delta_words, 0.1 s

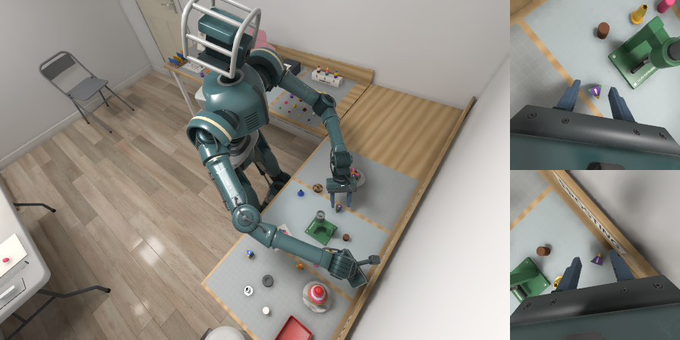R 221 943 228, 44 89 15, 35 -2 -94, 52. L 217 966 501, -1 90 -44, -100 0 2, 52. Base. Camera 1024, -12 79 59, 99 15 0

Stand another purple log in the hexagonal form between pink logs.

R right 0 L down 6 tipaway 0 close 18
